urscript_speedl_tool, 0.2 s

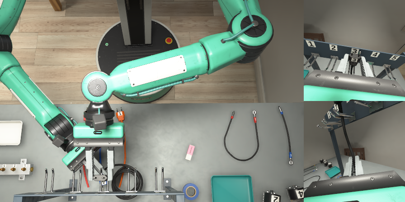R -137 831 -3, 71 -9 -70, -70 -2 -71, 6. L -114 658 1, 1 37 -93, -100 0 -1, 34. Camera 1112, 1 96 27, 100 -1 0

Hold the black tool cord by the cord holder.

speedl(in_tool([-0.071, 0.019, 0.015, 0.00, 0.00, 0.00]), a=5) # right
rq_move(255) # right
speedl(in_tool([-0.052, 0.001, 0.053, 0.00, 0.00, 0.00]), a=5) # left
rq_move(254) # left
